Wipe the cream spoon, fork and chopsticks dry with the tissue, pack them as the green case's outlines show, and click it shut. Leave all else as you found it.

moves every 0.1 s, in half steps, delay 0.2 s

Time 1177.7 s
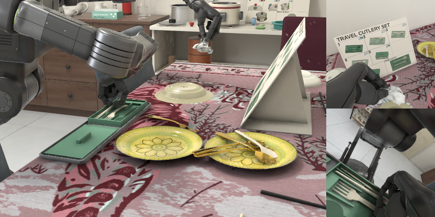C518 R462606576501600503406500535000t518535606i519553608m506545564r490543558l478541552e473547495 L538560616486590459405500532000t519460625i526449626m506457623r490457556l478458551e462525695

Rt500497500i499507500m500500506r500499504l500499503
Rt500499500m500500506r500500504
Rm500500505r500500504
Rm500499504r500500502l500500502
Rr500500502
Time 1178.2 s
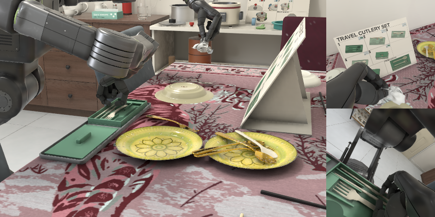C518 R462606576501600503406500535005t518533606i518561608m506544571r490542562l478540555e473547495 L538560616486590459405500532000t519460625i526449626m506457623r490457556l478458551e462525695

Rr500500502
Rl501500502
Rr500499501
Rr500499501
Rl500500501
R498496498r500499501l500499501
R498488498e504490499
R498478498e507484497
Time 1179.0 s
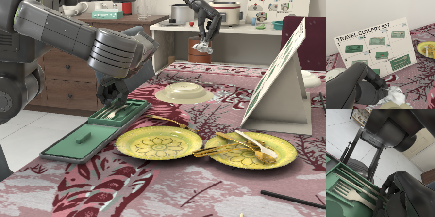C518 R462606576501600503406500535004t518533606i518561608m506543574r490541565l478539559e473547495 L538560616486590459405500532000t519460625i526449626m506457623r490457556l478458551e462525695

R503468496e505482497
R511458494e503478494 L498496498
R518450491m500500501e505470495
R525446486500504502500e502472488
R532448477502514502500
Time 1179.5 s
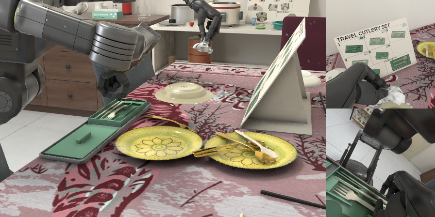C518 R464597575501600503406500535004t518533606i518561608m506543574r490540566l478539559e474541494 L538560616486590459405500532000t519460625i526449626m506457623r490457556l478458551e462525695

R535456466503524505500
R536466456503532505500
R537472452503534505500
R537476452503536505500
R535480451505536505500
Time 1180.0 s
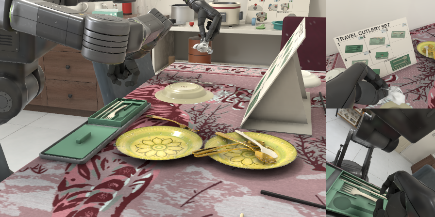C518 R474587566498600505416495554004t518533606i518561608m506543574r490540566l478539559e469537483 L538560616486590459405500532000t519460625i526449626m506457623r490457556l478458551e462525695

R533482453505536505500e464488449
R533482453503536505500
R533480453503534505500
R533480453503536505500
R532480455503536505500
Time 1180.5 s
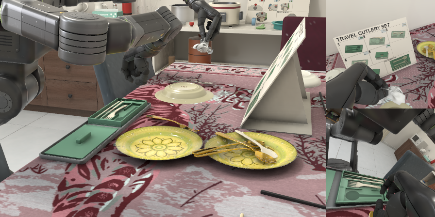C518 R483582554496599510438490578004t518533606i518561608m506543574r490540566l478539559e460534469 L538560616486590459405500532000t519460625i526449626m506457623r490457556l478458551e462525695

R532480455503536505500
R532482455503536505500
R532482455506534503500
R534480455506534503500
R527482460503530505500
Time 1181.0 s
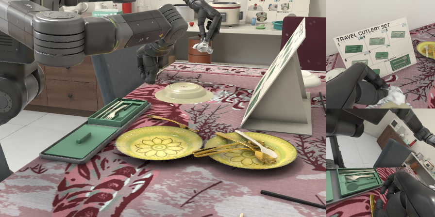C518 R492577542496599515467484593004t518533606i518561608m506543574r490540566l478539559e450533461 L538560616486590459405500532000t519460625i526449626m506457623r490457556l478458551e462525695

R516488477502518502500e486488489
hold
hold
hold
hold
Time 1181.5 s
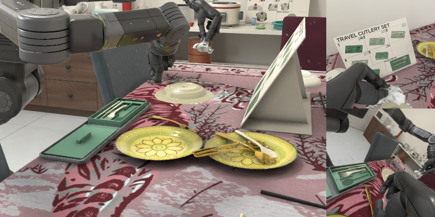C518 R496575537496598518481482597004t518533606i518561608m506543574r490540566l478539559e446531458 L538560616486590459405500532000t519460625i526449626m506457623r490457556l478458551e462525695

hold
hold
R496498501
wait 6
Rt500500501i499501501
Rt500495506i499508509m499501507
Rt500483516i499522517m499506527
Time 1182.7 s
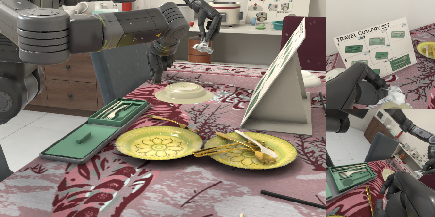C518 R496575537496598518481482596004t518533606i518561608m506543574r490540566l478539559e446531458 L538560616486590459405500532000t519460625i526449626m506457623r490457556l478458551e462525695

Rt498464517i502536515m498532546
Rt500465511i505532507m501554542
Rt498472501i502517500m504553524
Rt498487498i504508499m500535505
Ri502505499m500516500
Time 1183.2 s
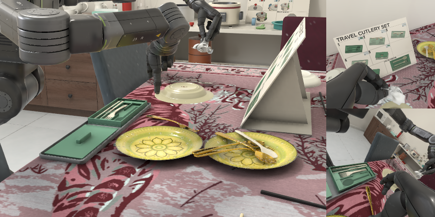C518 R496575537496598518481482596087t517494625i521601625m506590626r490540566l478539559e446531458 L538560616486590459405500532000t519460625i526449626m506457623r490457556l478458551e462525695

hold
hold
hold
R518500489502516500500t500504501i500496501m500496499
R538502478506532499500t500509501i500490501m500490499
R548504472509538497500t500513501i500488501m500489500
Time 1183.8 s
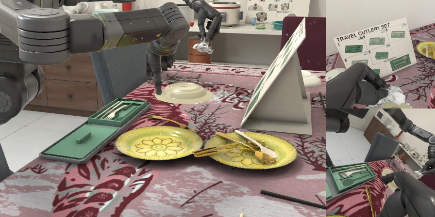C518 R496575537497598518482482597096t515488623i523606624m506606626r490540566l478539559e446531457 L538560616486590459405500532000t519460625i526449626m506457623r490457556l478458551e462525695

R547504474507538497500t500513500i501488500m500487500
R545504476507538497500t500512500i501488500m500487500
R545504474507538497500t500512500i500488500m500488500
R547504474507538497500t500514500i500488500m500488500
R547504474507538497500t500513500i500488500m500488500
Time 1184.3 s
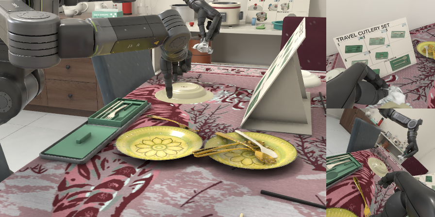C518 R509577530505597524515476596066t515506624i524587625m506587625r490540566l478539559e441533455 L538560616486590459405500532000t519460625i526449626m506457623r490457556l478458551e462525695

R547502476509536497500t500510500i500488500m500488500e493496495
R547504474509536497500t500509500i500488500m500488500
R549506474507538497500t500509500i500489500m500489500
R549510476507538497500t500509500i500494500m500495500
R549514478509536497500t500503500i500496500m500496500
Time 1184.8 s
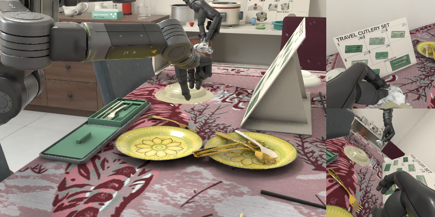C518 R523578524515595527545469584031t515523624i524569626m506569625r490540566l478539559e439533453 L538560616486590459405500532000t519460625i526449626m506457623r490457556l478458551e462525695

R548518480509534497500t500501500i500499500m500499500
R550524483511532498500t500503499i499496499m500497499r500500499
R550528484510530500500t500502500i500499500m500499500r500500501
R552532483510530500500t500503499i500498499r500501500
R554532483511532498500t501506498i500498499m500497499r500501498l501501498
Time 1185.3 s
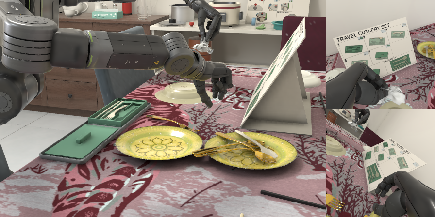C518 R537584518525593529568462563018t515530624i523562625m506563625r490540566l478539559e441535455 L538560616486590459405500532000t519460625i526449626m506457623r490457556l478458551e462525695

R554534483511532498500t500501500i500501500m500500501r500500499l501500500e527508519
R549532486511528498500t500499501m500501500r500499501e529504521
R530518491507518497500
Rr500500501l500500501
hold
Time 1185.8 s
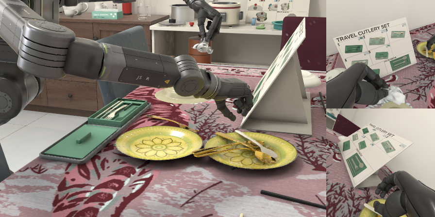C518 R551592514533590530581457539016t515532624i524562625m506563625r490540566l479539559e448538460 L538560616486590459405500532000t519460625i526449626m506457623r490457556l478458551e462525695

R498496500
hold
Rm500499500
hold
hold
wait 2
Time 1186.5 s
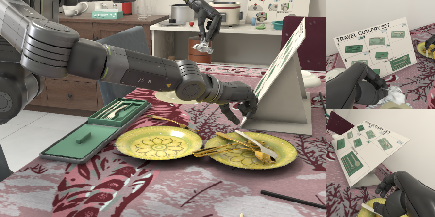C518 R551593514534589530582456538016t515531624i524563625m506562625r490540566l479539560e448538460 L538560616486590459405500532000t519460625i526449626m506457623r490457556l478458551e462525695

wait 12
R499510504493500503500t500502500
R501524504485500505500t500506498i500498499m500498499r500500498l500500499
R501528506481500505500t500501500i500499500m500499500r500500499l500501500
R499524504483500503500t500499500l500501500e531460518
R498520502487500504500r500500501l500500501e522478514
R498516500491500503500e512498510
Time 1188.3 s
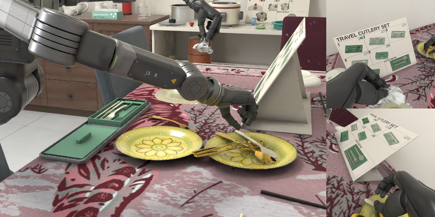C518 R552598514531593520583463542013t515533624i524562625m506561625r490540565l479539559e453530463 L538560616486590459405500532000t519460625i526449626m506457623r490457556l478458551e462525695

R498512500
R498512502
R498512502
R500508502
R498506502
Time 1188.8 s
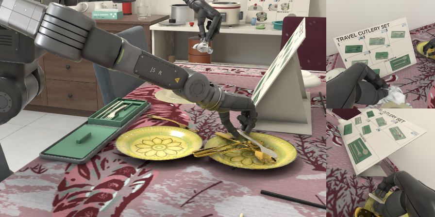C518 R552602514530594516583466544014t515533624i524562625m506562625r490540566l478539560e455531464 L538560616486590459405500532000t519460625i526449626m506457623r490457556l478458551e462525695

hold
hold
Rt501497501
hold
Rt502496501
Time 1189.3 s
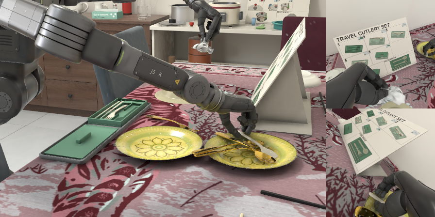C518 R552603514530594516583466544012t514534623i524562625m506562625r490540566l478539560e455531464 L538560616486590459405500532000t519460625i526449626m506457623r490457556l478458551e462525695

Rt502495501
Rt502495502
Rt502495502
Rt502495502
hold
